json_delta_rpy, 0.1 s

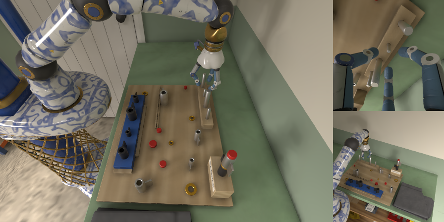R 648 49 966, -1 0 -100, 100 -1 -1, 42, tips 0 -29 147, 26 15 147, -25 15 147. Base. Camera 532 -466 1402, -6 64 -76, 100 4 -4

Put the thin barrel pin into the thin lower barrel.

{"arm": {"position": {"x": 0.1, "y": -0.1, "z": -1.2}, "rotation": {"roll": 0.0, "pitch": 0.0, "yaw": 0.2}}}
